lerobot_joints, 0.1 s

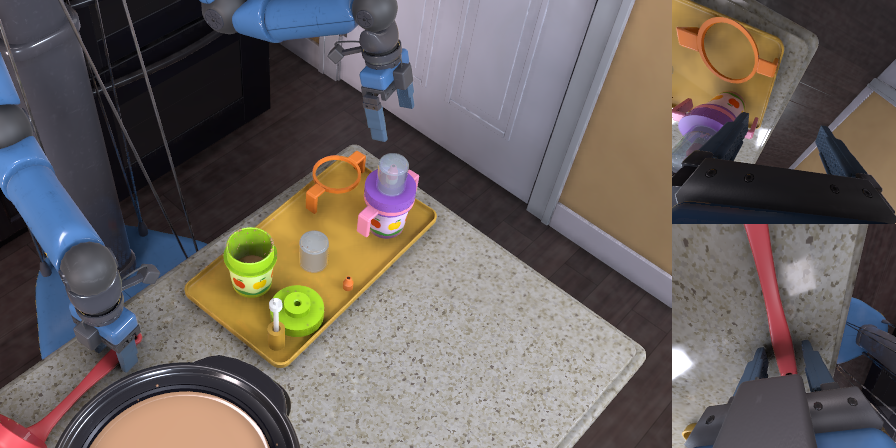R joints 11 11 84 0 -95 71, 500 -296 15, 0 0 -100, -99 -15 0, 50. L joints 14 12 105 0 -102 -2, 536 327 144, 25 6 -97, -21 98 1, 94. Torso joints 845. Base. Camera 1183 -583 1157, -41 49 -77, 73 68 4
{"right_j1.pos": 10.9, "right_j2.pos": 11.4, "right_j3.pos": 83.9, "right_j4.pos": 0.1, "right_j5.pos": -95.3, "right_j6.pos": 70.5, "right_grip.pos": 53, "left_j1.pos": 13.8, "left_j2.pos": 12.2, "left_j3.pos": 105.1, "left_j4.pos": 0.1, "left_j5.pos": -102.4, "left_j6.pos": -1.9, "left_grip.pos": 100, "t1.pos": 845.0, "forward.pos": 0.0, "left.pos": 0.0, "turn_left.pos": 0.0}

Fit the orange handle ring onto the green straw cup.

{"right_j1.pos": 10.9, "right_j2.pos": 11.5, "right_j3.pos": 84.6, "right_j4.pos": 0.1, "right_j5.pos": -96.0, "right_j6.pos": 70.5, "right_grip.pos": 53, "left_j1.pos": 13.4, "left_j2.pos": 12.3, "left_j3.pos": 104.7, "left_j4.pos": -0.5, "left_j5.pos": -102.7, "left_j6.pos": 1.9, "left_grip.pos": 100, "t1.pos": 845.0, "forward.pos": 0.0, "left.pos": 0.1, "turn_left.pos": 0.0}
